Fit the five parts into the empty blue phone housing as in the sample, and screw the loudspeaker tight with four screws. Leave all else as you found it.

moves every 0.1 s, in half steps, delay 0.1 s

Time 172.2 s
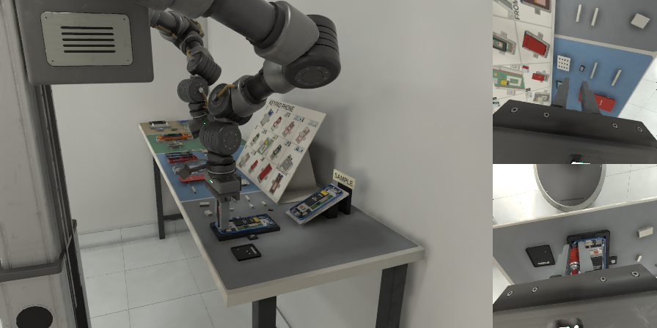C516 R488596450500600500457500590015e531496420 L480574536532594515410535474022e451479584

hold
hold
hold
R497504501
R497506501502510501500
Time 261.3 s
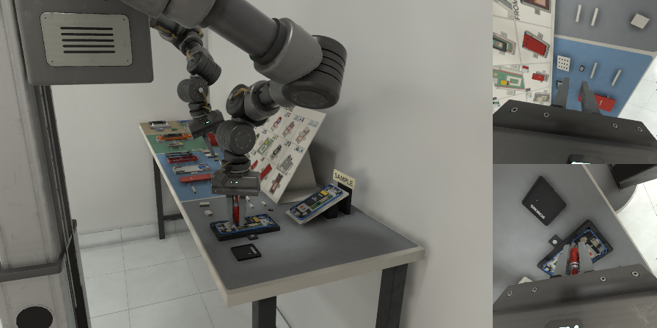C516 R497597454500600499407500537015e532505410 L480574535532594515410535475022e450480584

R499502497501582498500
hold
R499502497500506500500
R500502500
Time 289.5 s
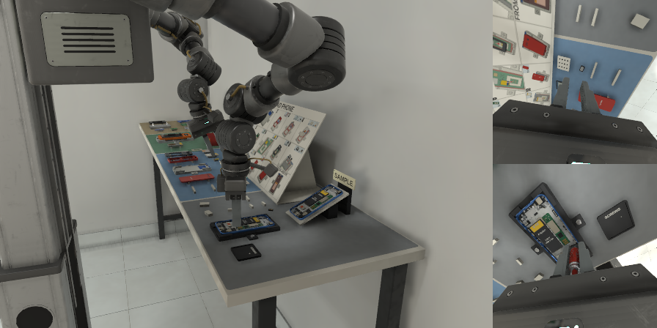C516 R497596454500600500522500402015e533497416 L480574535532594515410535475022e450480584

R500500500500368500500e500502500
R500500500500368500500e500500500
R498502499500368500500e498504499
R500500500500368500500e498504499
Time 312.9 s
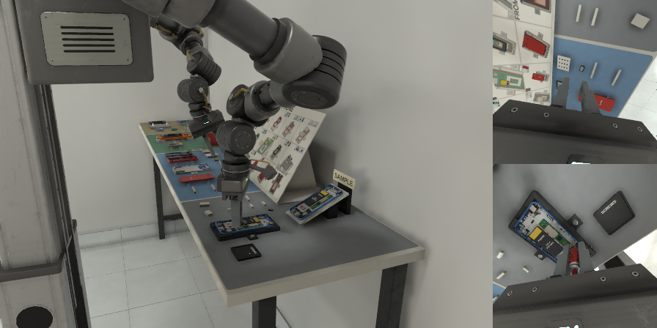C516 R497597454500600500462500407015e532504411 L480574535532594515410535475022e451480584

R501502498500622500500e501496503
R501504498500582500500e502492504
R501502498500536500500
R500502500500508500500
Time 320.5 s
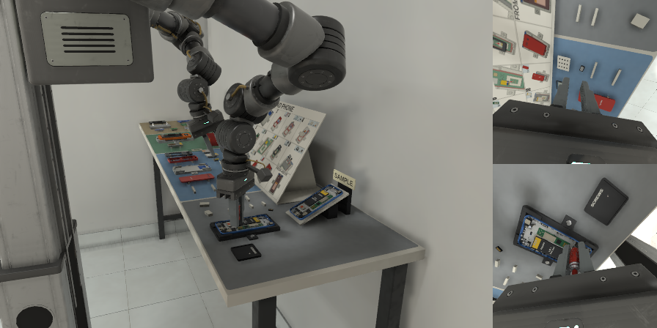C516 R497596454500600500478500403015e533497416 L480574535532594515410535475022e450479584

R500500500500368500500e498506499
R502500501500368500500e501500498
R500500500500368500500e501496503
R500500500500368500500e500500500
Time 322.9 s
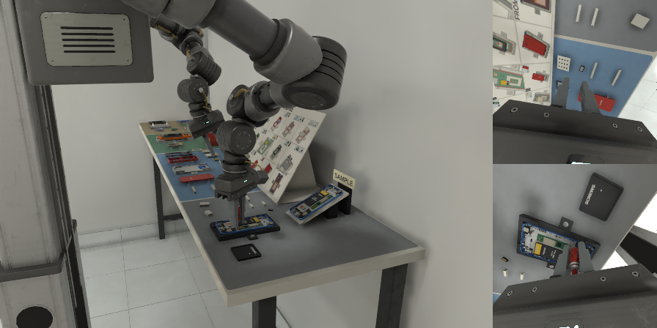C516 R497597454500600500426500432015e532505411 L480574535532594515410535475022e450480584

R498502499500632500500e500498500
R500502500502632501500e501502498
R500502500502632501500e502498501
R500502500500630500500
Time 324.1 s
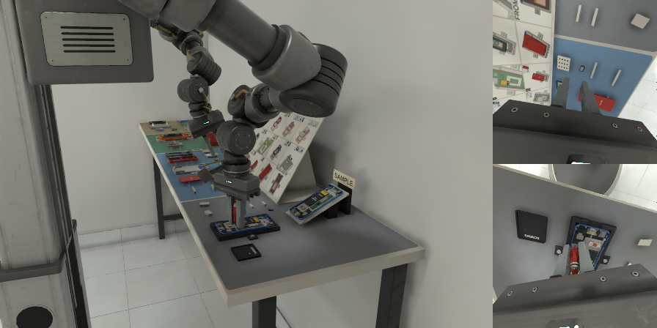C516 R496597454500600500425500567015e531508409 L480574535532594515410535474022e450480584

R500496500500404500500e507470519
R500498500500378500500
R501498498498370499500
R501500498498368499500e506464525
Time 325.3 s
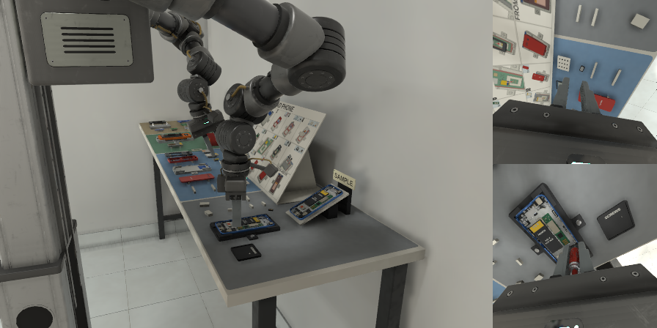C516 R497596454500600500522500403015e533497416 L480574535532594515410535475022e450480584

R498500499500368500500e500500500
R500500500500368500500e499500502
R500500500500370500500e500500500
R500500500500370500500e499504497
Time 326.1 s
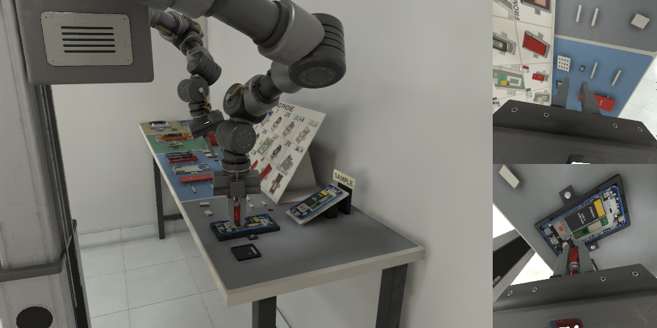C516 R496597454500600500599500513015e533495417 L480574535532594515410535475022e450480584

R500504500500510500500
R501506498500550500500
R501502498500594500500
R501502498500622500500
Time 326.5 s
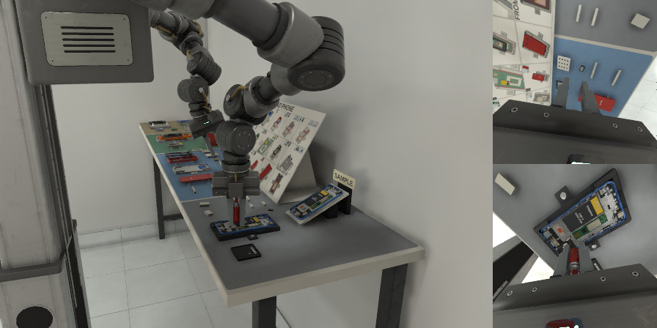C516 R497597454500600500599500483015e533498415 L480574535532594515410535475022e450480584

R500502500500630500500e495532481
R500502500501632498500
R500502500500634500500e495524485
R500502500500634500500e496514491
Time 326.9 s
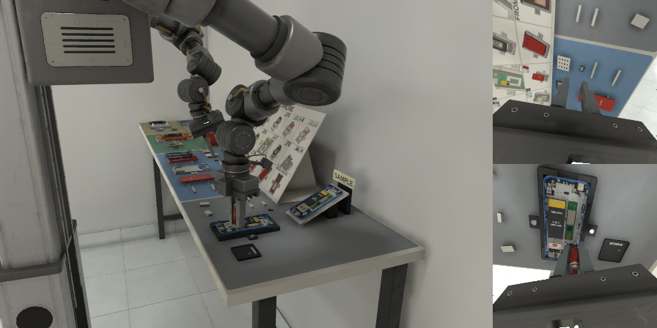C516 R497597454500600500549500413015e532504411 L480574535532594515410535475022e450480584

R500502500500632500500e498502499
R501502498501632498500e499502497
R501502498500630500500e502498501
R501502498502630501500e501502498
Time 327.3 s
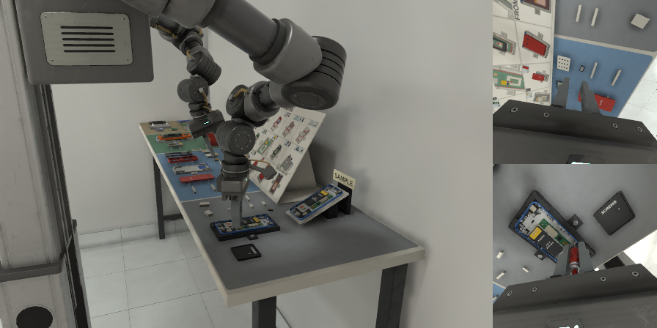C516 R497597454500600500463500407015e532505411 L480574535532594515410535474022e450480584

R499502497500632500500e502498501
R498502499500632500500e499500502
R498502499500632500500e497502501
R500502500500630500500e500498500
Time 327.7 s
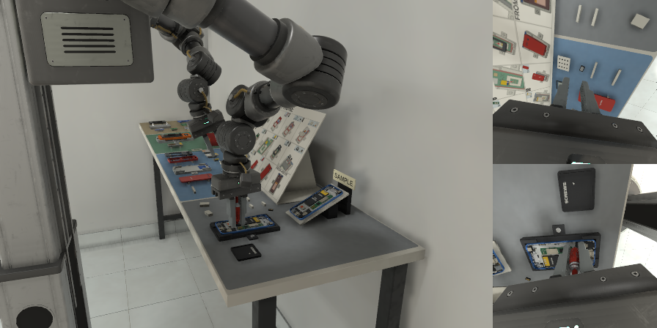C516 R497597454500600500404500471015e532505411 L480574535532594515410535475022e450480584

R500502500500632500500e499504497
R500502500502634501500
R500502500502624501500e496518488
R499502497500582500500
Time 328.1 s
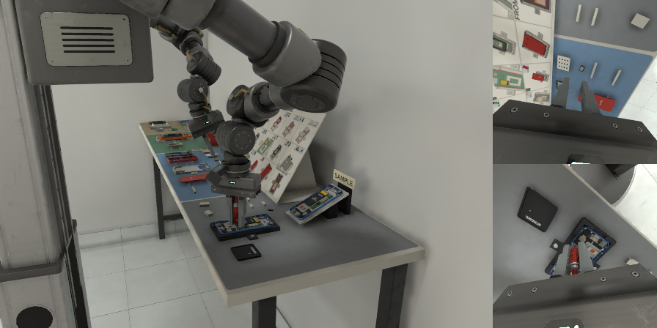C516 R497597454500600500416500555015e531507409 L480574535532594515410535475022e450480584

R499502497500536500500
hold
R500502500
hold
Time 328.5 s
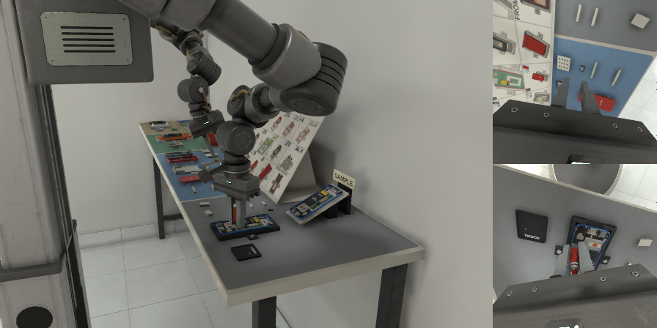C516 R497597454500600500426500568015e531507409 L480574535532594515410535475022e450480584

R500500500
R500496500
R500496500500472500500
R500496500500426500500e507476516
R500498500500388500500
R500498500500372500500
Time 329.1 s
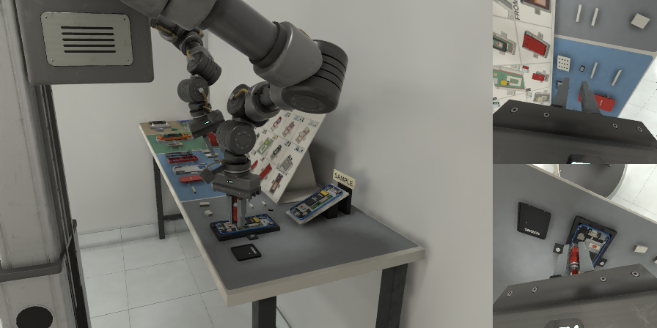C516 R497597454500600500409500542015e533504411 L480574535532594515410535475022e450480584

R500500500498368499500e506462525
R500500500498368499500
R500500500500368500500e502476515
R500498500500370500500e502486508
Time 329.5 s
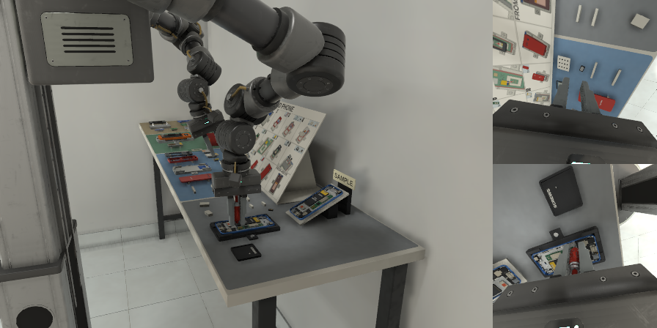C516 R497597454500600500410500456015e533497416 L480574535532594515410535475022e450480584

R501498498500370500500e500498500
R501498498500370500500e499500502
R500500500500368500500e500500500
R500500500500368500500e498506499
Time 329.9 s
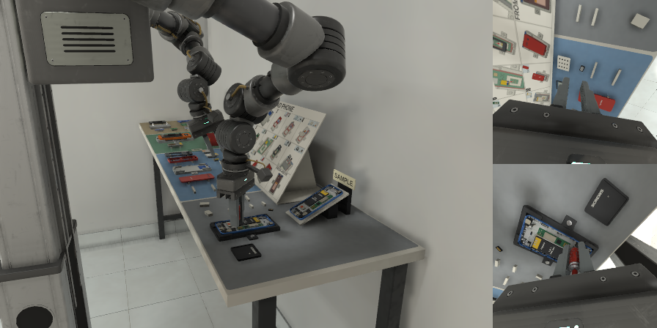C516 R497597454500600500478500403015e533497416 L480574535532594515410535474022e450480584

R499500502498368499500e500500500
R500500500498370499500e500500500
R500500500500368500500e500500500
R500500500500370500500e501500498
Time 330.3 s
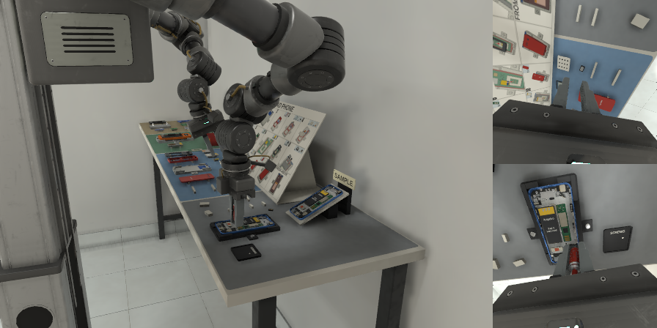C516 R497596454500600500562500422015e533497416 L480574535532594515410535475022e450480584

R500500500500370500500e501500498
R500498500500368500500e501496503
R498500499500394500500e500500500
R498500499500444500500
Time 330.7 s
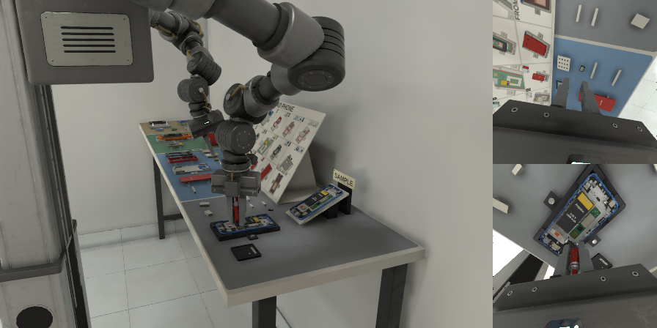C516 R497597454500600500600500498015e533497416 L480574535532594515410535474022e450480584

hold
R501504498e498514492
R500506500500528500500e498524485
R500504500500574500500
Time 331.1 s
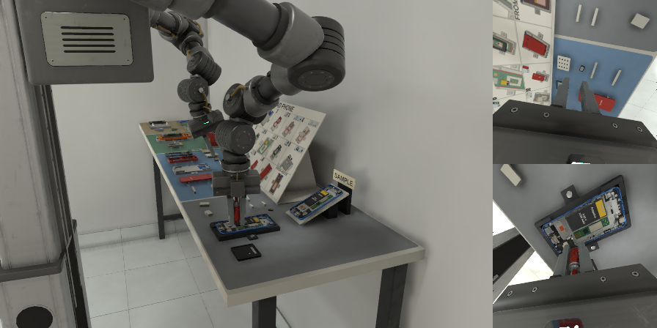C516 R497597454500600500599500512015e533499415 L480574535532594515410535475022e450480584

R500502500500612500500e495524485
R500502500500626500500
R500502500500630500500e496524483
R500502500500632500500e498514492
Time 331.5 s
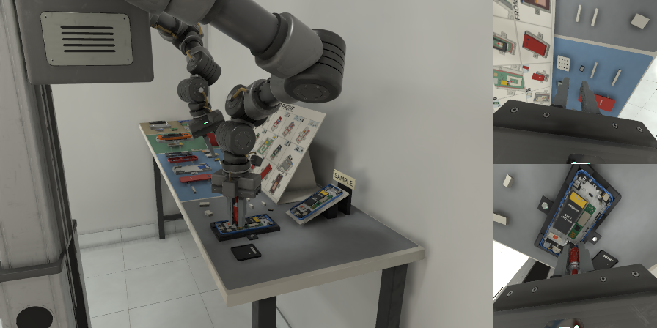C516 R497597454500600500582500443015e532504411 L480574535532594515410535475022e450480584

R501502498503632499500e501502498
R501502498501632498500e499502497
R501502498500632500500e500500500
R500502500500632500500e498504499
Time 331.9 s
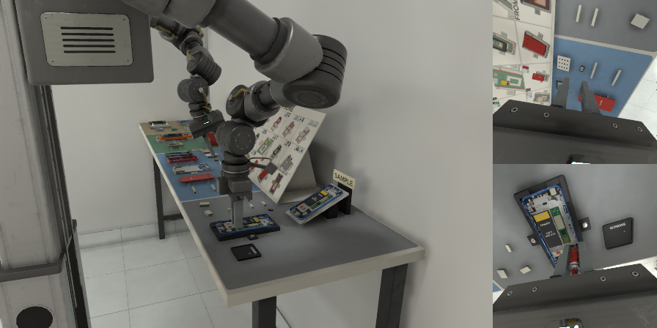C516 R497597454500600500506500400015e532505411 L480574535532594515410535475022e450480584

R498502499500630500500e500500500
R498502499500630500500e498506496
R498502499502632501500e500500500
R498502499502632501500e501500498
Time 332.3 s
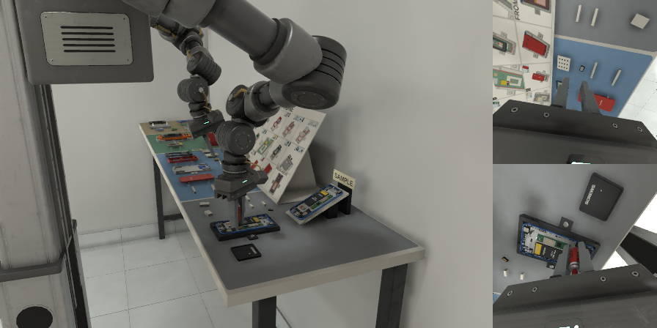C516 R497597454500600500427500432015e532505411 L480574535532594515410535475022e450480584

R498502499500632500500e500500500
R500502500500632500500e499500502
R500502500500632500500e499504497
R500502500502632501500
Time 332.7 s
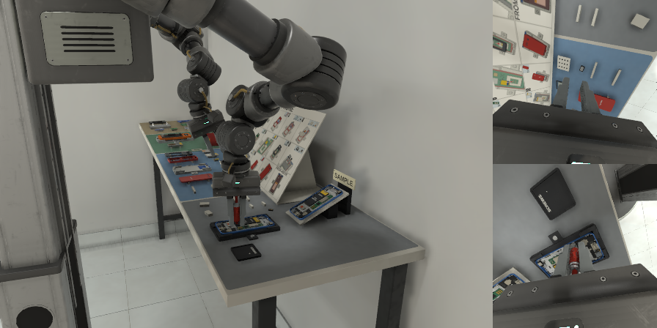C516 R497597454500600500401500515015e532505411 L480574535532594515410535474022e450480584

R500502500502606501500
R499502497500556500500e498512492
R499502497500518500500
hold
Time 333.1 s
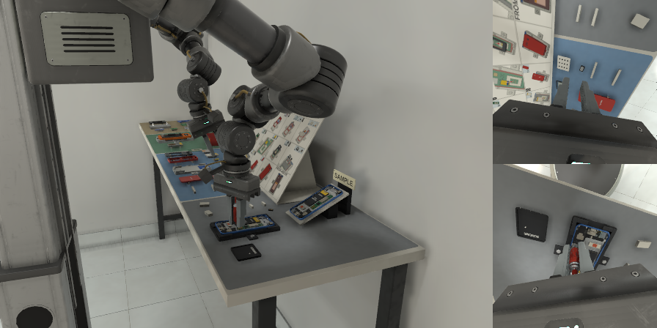C516 R497597454500600500426500567015e531508409 L480574535532594515410535475022e450480584

R500502500
hold
R500498500
R500496500500490500500
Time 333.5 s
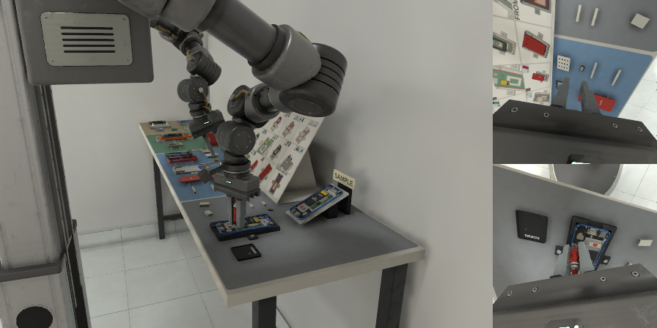C516 R497597454500600500426500568015e531508409 L480574535532594515410535475022e450480584

R500496500500450500500
R500496500500404500500
R500498500500376500500e508464521
R500500500500370500500
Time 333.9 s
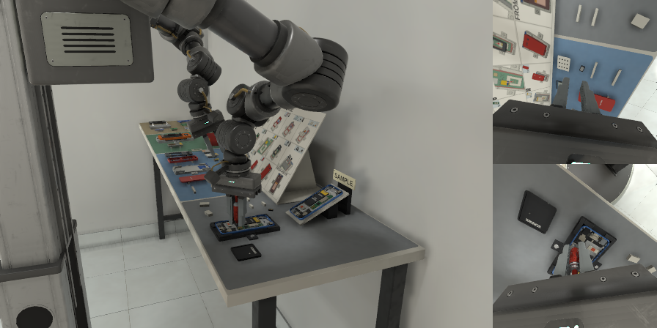C516 R497597454500600500402500521015e532504411 L480574535532594515410535475022e450480584

R500500500498370499500
R500498500500368500500
R500498500500368500500e502478515
R500500500500368500500e502488508
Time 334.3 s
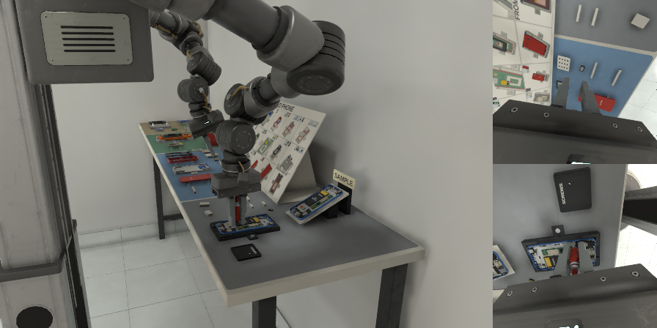C516 R497596454500600500423500437015e533497415 L480574536532594515410535474022e450480584

R498500499498370499500e500498504
R500498500498370499500e500500500
R502498501500370500500e501494503
R500500500500368500500e501500498
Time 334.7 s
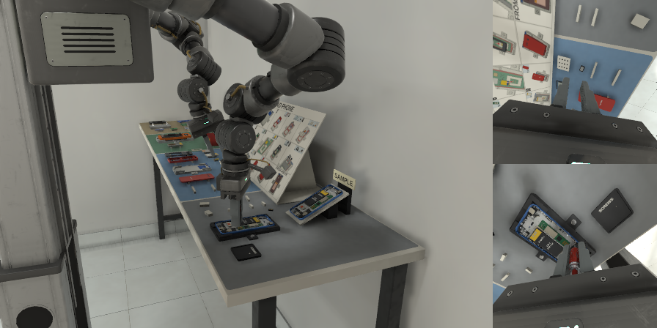C516 R497596454500600500500500400015e533497416 L480574535532594515410535475022e450480584

R500500500500368500500e502496501
R500500500500368500500e500500500
R500500500500370500500e500500500
R498500499500370500500e498504499
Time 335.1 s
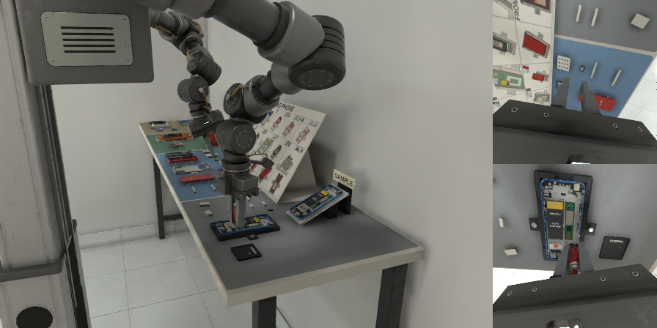C516 R497597454500600500578500438015e533497416 L480574535532594515410535475022e450480584

R500500500500370500500e500506496
R500500500500376500500
R500500500500418500500
R500498500500464500500
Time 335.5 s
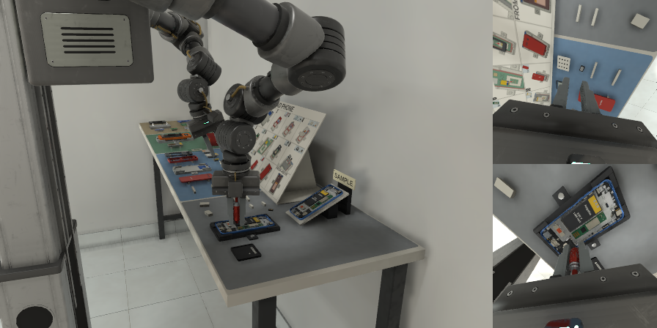C516 R497597454500600500599500510015e533496417 L480574535532594515410535474022e450480584

R498502499
R501506498500508500500
R501506498500550500500
R501502498500596500500
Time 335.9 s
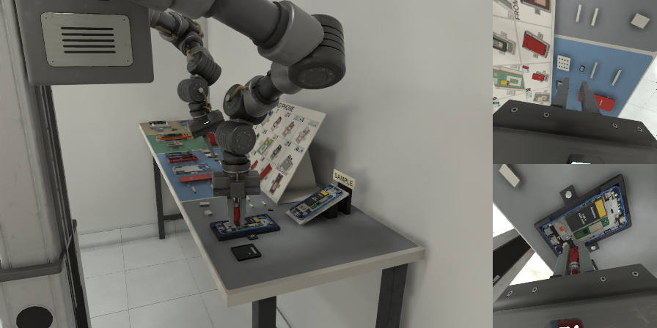C516 R497597454500600500600500502015e533497416 L480574535532594515410535475022e450480584

R500502500500624500500
R500502500500630500500e494530482
R500502500500630500500
R500502500500630500500e493524484
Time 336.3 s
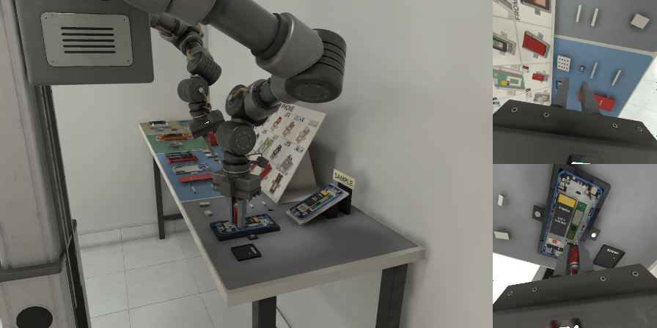C516 R497597454500600500567500426015e532503412 L480574535532594515410535475022e450480584

R500502500500632500500e496514491
R498502499501632498500e498504499
R499502497501632498500e500502500
R499502497500630500500e502498501
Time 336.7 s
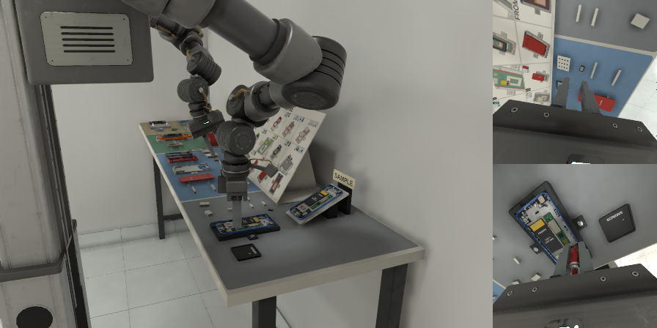C516 R497597454501600500483500401015e532505411 L480574535532594515410535474022e450480584

R501502498502630501500e501500498
R500502500500630500500e500498500
R500502500500632500500e500500500
R498502499500630500500e500502500
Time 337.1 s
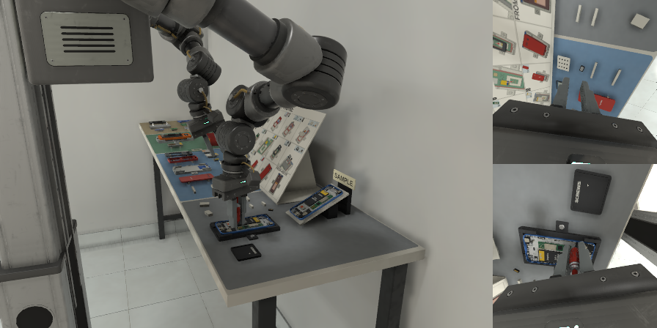C516 R497597454500600500413500450015e532505411 L480574535532594515410535475022e450480584

R498502499502632501500e502498501
R498502499502632501500e500504496
R500502500502632501500
R500502500500624500500e493520489
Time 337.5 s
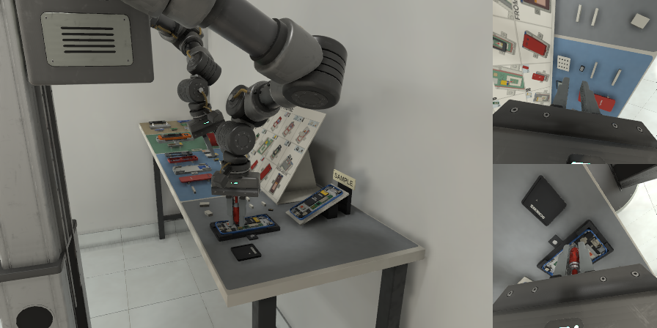C516 R497597454500600500407500536015e532506410 L480574535532594515410535474022e450480584

R500502500500584500500
hold
hold
hold
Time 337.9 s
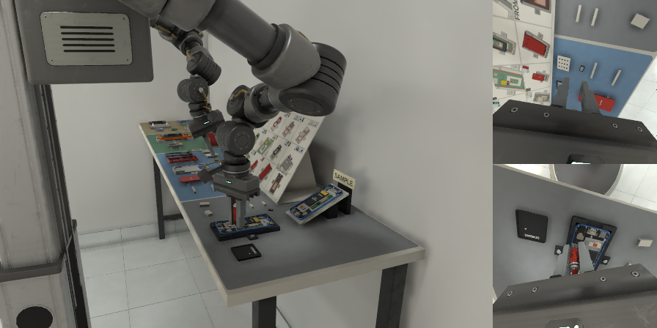C516 R497597454500600500426500567015e531507409 L480574535532594515410535475022e450480584

R500498500
R500496500500492500500
R500496500500450500500e506482509
R500496500500404500500
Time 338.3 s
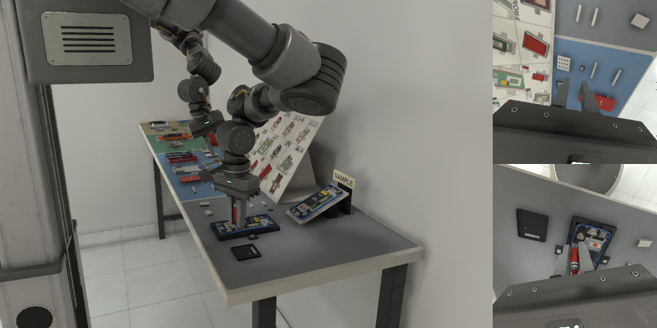C516 R497597454500600500419500558015e532506410 L480574535532594515410535475022e450480584

R500498500500376500500
R500500500500370500500e509462524
R500500500499370502500
R500498500498368499500
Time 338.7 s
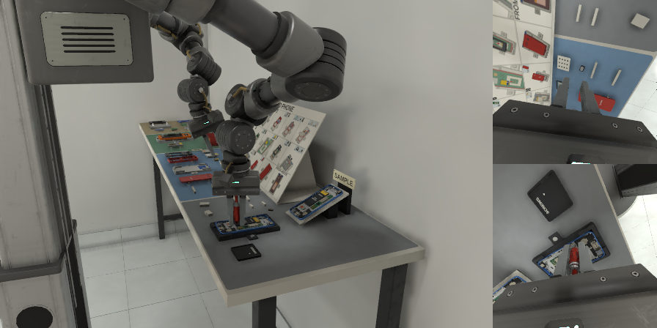C516 R497597454500600500403500476015e533499414 L480574535532594515410535475022e450480584

R501498498498370499500e500484512
R500500500500368500500e499498502
R501500498500368500500e501498498
R500500500500368500500e500500500
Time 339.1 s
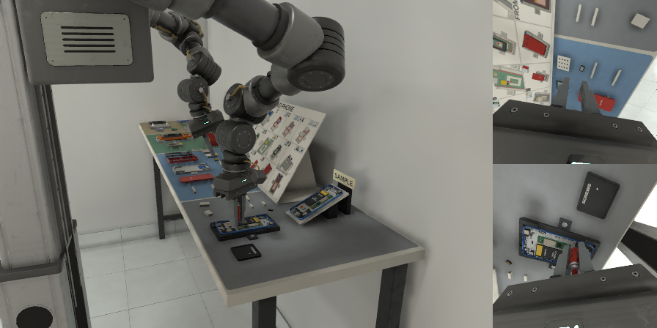C516 R497597454500600500457500410015e533497416 L480574535532594515410535475022e450480584

R500498500500370500500e499504497
R500500500500370500500e499504497
R500500500500368500500e501500498
R500500500500368500500e500496504
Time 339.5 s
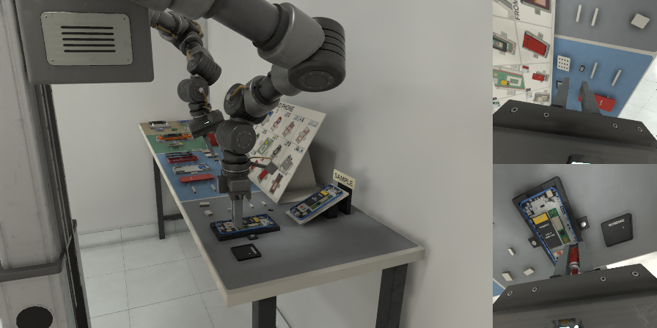C516 R497597454500600500543500410015e533497416 L480574535532594515410535474022e450480584

R500500500500368500500e500502500
R500498500500368500500e499500502
R498500499500370500500e500500500
R500498500500378500500e499498502
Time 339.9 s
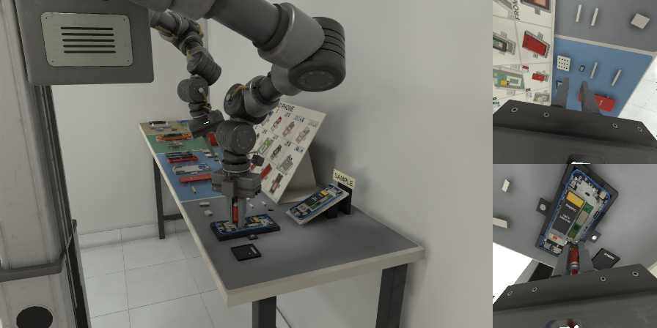C516 R497597454500600500597500477015e533497416 L480574535532594515410535475022e450480584

R500500500500418500500
R500500500500464500500
R500504500e498510496
R500506500500510500500e497520489
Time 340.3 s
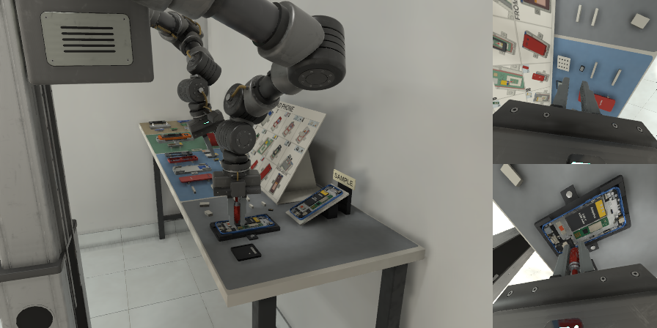C516 R497597454500600500599500514015e533497416 L480574535532594515410535474022e450480584

R500504500500552500500
R500502500500594500500e496524483
R498502499500622500500
R501502498500630500500
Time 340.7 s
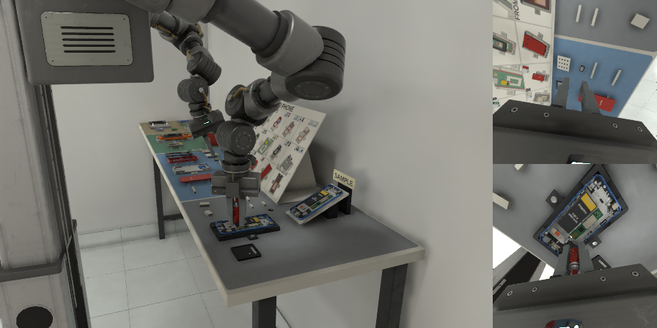C516 R497597454500600500592500462015e532502413 L480574535532594515410535475022e450480584

R501502498500632500500e496518491
R501502498500630500500e499506497
R501502498501632498500e501498503
R501502498500632500500e498506496
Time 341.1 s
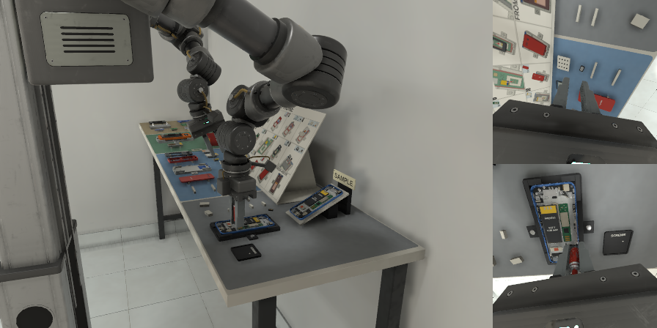C516 R497597454500600500529500404015e532505411 L480574535532594515410535474022e450480584

R499502497500632500500e500500500
R499502497500632500500e498504499
R499502497500632500500e499500502
R499504497500632500500e499500502
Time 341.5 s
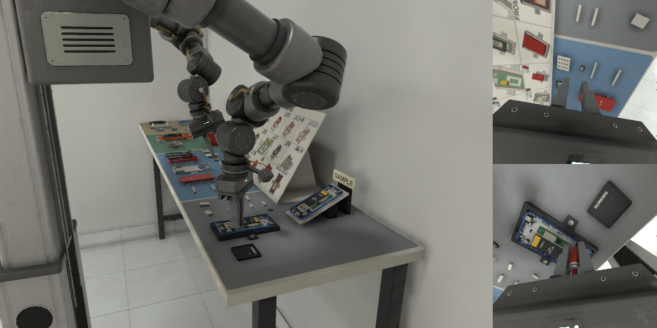C516 R497597454500600500443500418015e532505411 L480574535532594515410535475022e450480584

R500502500500632500500e500502500
R500502500500632500500e500500500
R500504500502634501500e499502497
R500504500502630501500e500498500
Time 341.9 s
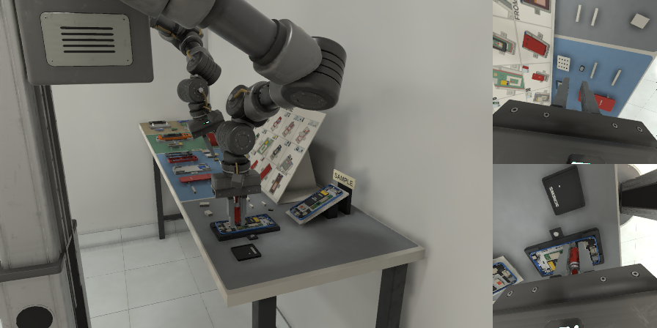C516 R497597454500600500400500492015e532505411 L480574535532594515410535475022e450480584

R498502499500632500500
R498502499500622500500e494522487
R501504498500584500500
hold
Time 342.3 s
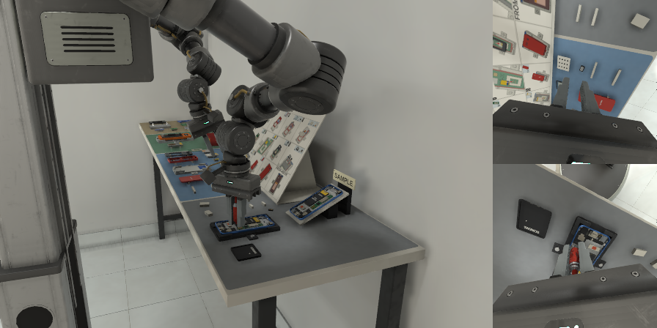C516 R497597454500600500424500565015e531508409 L480574535532594515410535475022e450480584

R501502498500508500500
hold
hold
hold
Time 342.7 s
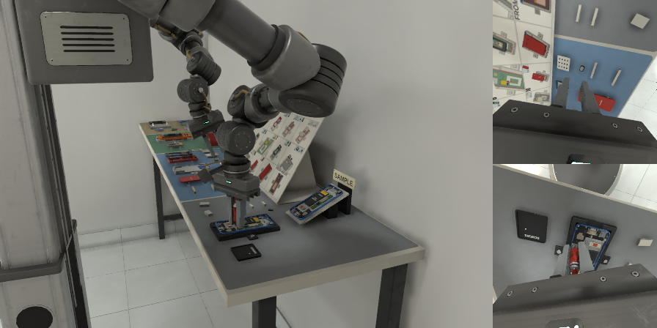C516 R497597454500600500426500568015e531508409 L480574535532594515410535474022e450480584

R500498500
R500496500500490500500
R498496499500450500500
R498498499500404500500e509472515
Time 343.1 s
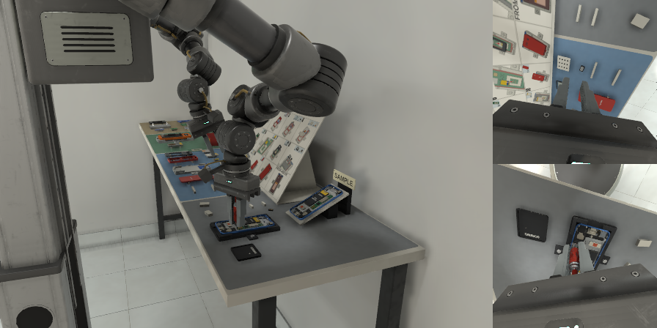C516 R497597454500600500419500559015e531507409 L480574535532594515410535475022e450480584

R500498500500376500500
R502498501500368500500
R500498500500368500500e506462525
R500500500500368500500
